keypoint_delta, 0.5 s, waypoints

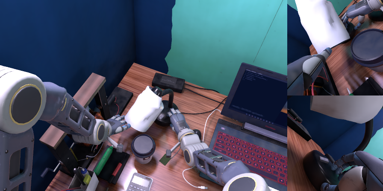R 105 919 529, -18 80 57, -24 -59 77, 32, tips 13 21 104, 18 65 105, 4 66 105, -10 58 102. L -104 833 405, 2 99 -13, -35 -11 -93, 24, tips 43 -87 65, 22 -117 85, 3 -129 86, -15 -122 82. Camera 952, -1 81 58, 100 1 0

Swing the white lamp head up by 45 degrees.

R498507501498494506505513484t500503499i500494499m500496500r500500500 L494445494503500505500499497t504499496i500497496m500501500r500500500
